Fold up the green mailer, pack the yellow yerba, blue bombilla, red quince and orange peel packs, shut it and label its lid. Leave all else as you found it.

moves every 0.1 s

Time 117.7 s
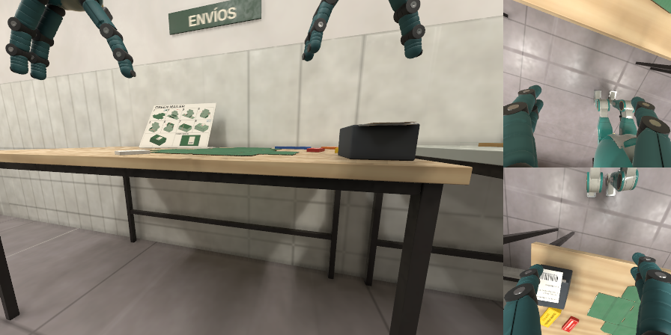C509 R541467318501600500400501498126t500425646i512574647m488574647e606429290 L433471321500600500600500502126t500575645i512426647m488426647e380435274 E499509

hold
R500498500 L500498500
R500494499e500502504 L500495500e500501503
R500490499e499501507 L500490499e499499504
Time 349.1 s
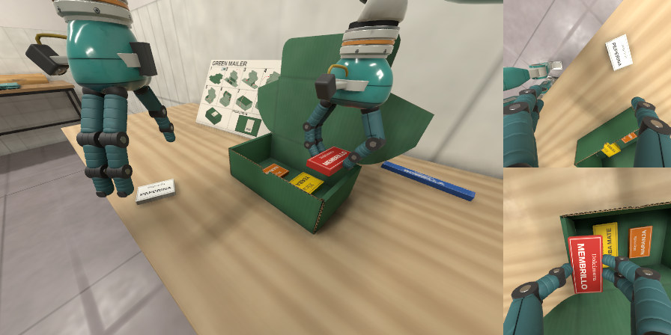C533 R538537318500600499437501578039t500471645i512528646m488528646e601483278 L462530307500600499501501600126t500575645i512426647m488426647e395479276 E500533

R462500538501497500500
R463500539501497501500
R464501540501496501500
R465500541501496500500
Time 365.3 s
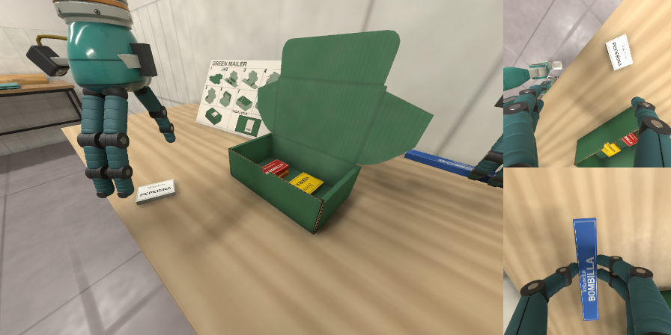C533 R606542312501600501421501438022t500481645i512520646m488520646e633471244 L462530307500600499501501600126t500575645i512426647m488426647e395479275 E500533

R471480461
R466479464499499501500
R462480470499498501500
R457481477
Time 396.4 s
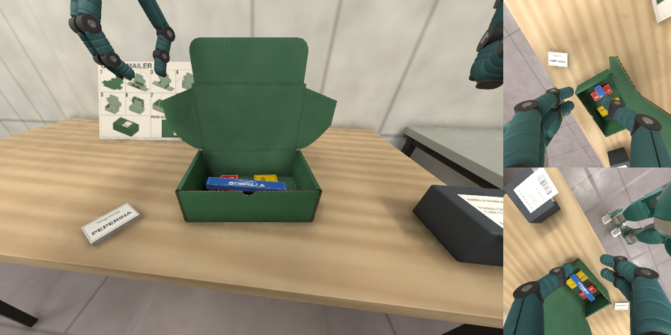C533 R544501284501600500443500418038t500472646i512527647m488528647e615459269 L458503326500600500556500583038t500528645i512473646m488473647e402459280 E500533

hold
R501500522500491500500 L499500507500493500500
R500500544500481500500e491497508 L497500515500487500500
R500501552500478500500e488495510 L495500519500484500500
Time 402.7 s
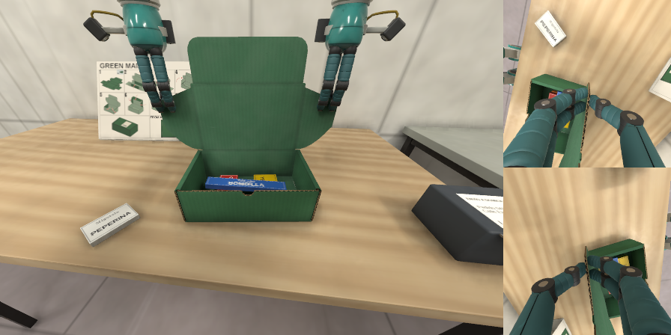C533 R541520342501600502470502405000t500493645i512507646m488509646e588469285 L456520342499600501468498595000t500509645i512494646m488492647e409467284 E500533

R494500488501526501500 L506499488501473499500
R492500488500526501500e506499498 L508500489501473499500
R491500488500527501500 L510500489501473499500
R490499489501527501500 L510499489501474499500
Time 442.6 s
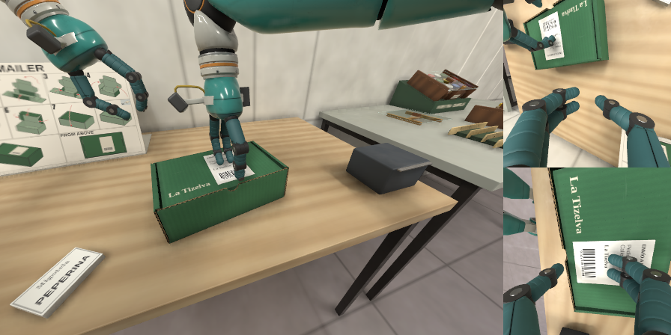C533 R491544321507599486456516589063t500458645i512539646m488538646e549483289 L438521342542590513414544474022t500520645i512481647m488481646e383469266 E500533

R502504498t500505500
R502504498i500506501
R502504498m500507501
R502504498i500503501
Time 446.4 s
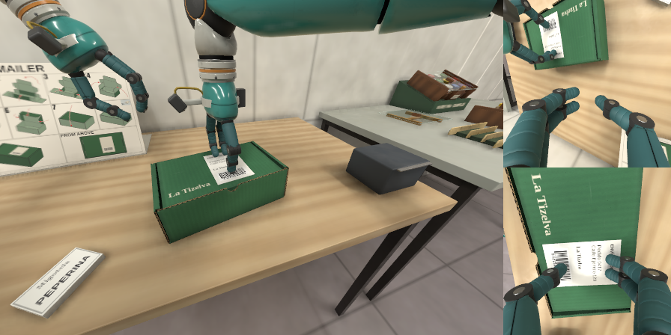C533 R487545330499600501456499590055t500462645i512534645m488534645e550484288 L438522342542590512414543474022t500520645i512481647m488481646e383470266 E500533

R501506499i500504502
Rm500506502
Ri500505502m500506502
Rm500506502
R500507500i500505502m500507502
hold
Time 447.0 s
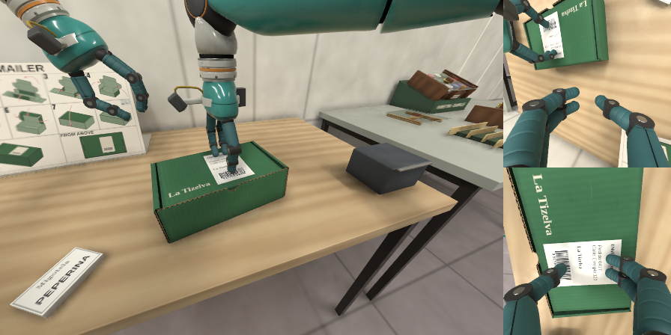C533 R487545330499600501456498590056t500462645i512535647m488535646e550484289 L438522342542590512414543474022t500520645i512481647m488481646e383469266 E500533

R500495501499500500500i500506501m500508501
R500479500498500499500
R504464499498500499500i500502500m500502500
R515458496i500498499m500497499
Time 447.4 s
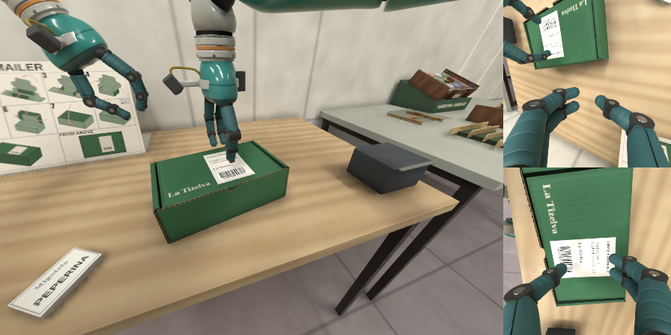C533 R488536329500600500456500590062t500462645i512540648m488541647e551480289 L438521342542590513414544474022t500520645i512481647m488481646e383469266 E500533

R525459495i500497499m500496499
R528460495
R524466496
R514481497m500499500
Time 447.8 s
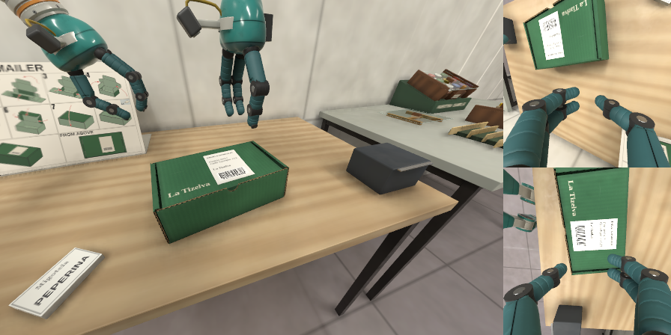C533 R499519327500600500456500590059t500462645i512538647m488538646e563473290 L438521342542590513414544474022t500520645i512481647m488481646e383469266 E500533

hold
hold
hold
hold
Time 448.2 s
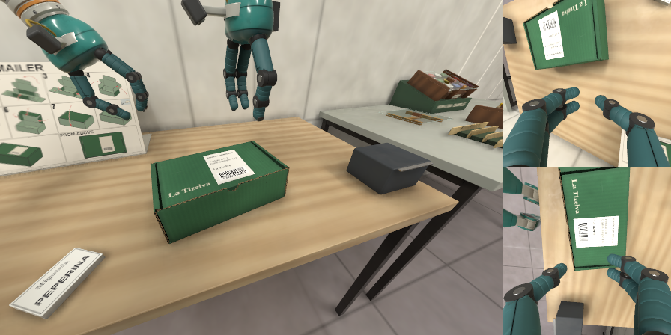C533 R500518327500600500456500590058t500462645i512538647m488537647e564472290 L438521342542590512414544474022t500520645i512481647m488481646e383469266 E500533

hold
hold
hold
hold
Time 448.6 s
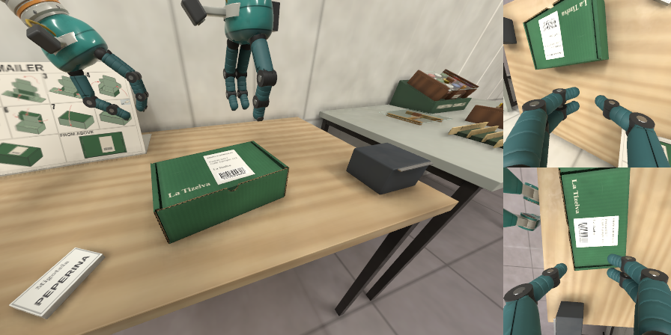C533 R500518327500600500456500590058t500462645i512538647m488537647e564472291 L438521342542590513414544474022t500520645i512481647m488481646e383469266 E500533

hold
hold
hold
hold
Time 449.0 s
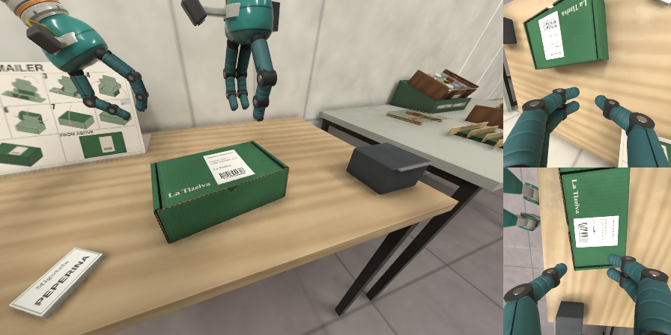C533 R500518327500600500456500590058t500462645i512538647m488537647e564472291 L438521342542590513414544474022t500520645i512481647m488481646e383469266 E500533

done
